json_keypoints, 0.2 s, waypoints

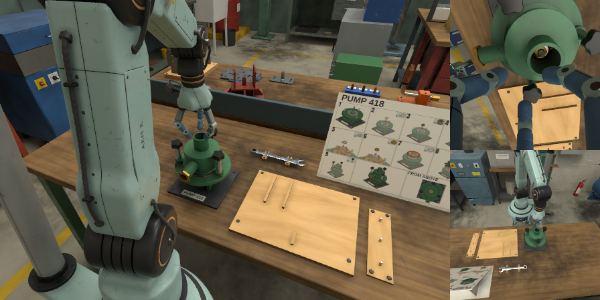R 344 93 227, 1 0 -100, 76 -65 1, 42, tips 0 -29 146, 26 15 147, -25 15 147. Base. Camera -199 -261 653, 71 35 -61, 43 -90 -2
{"arm": {"points": [343.0, 92.6, 346.5, 320.2, 112.8, 226.3, 367.7, 72.4, 226.7], "thumb": [0.0, -29.2, 146.4], "index": [25.5, 14.6, 146.7], "middle": [-25.0, 14.6, 146.8]}, "base": [0.0, 0.0, 0.000]}

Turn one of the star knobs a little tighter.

{"arm": {"points": [343.2, 113.1, 344.5, 313.7, 121.8, 224.3, 374.4, 105.2, 224.7], "thumb": [0.0, -29.3, 146.4], "index": [26.0, 14.8, 146.4], "middle": [-25.4, 14.6, 146.9]}}
